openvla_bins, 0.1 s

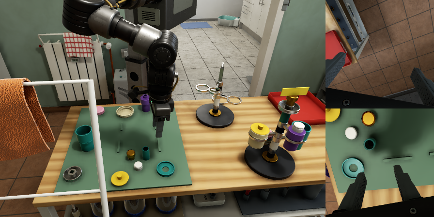R -19 68 797, -8 82 57, -21 -57 79, 47. L 604 -505 1146, 0 81 58, 49 -51 71, 110. Base. Camera 647, 0 -81 -58

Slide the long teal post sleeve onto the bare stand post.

120 137 129 128 135 128 109 128 128 128 128 128 128 255 128 128 128
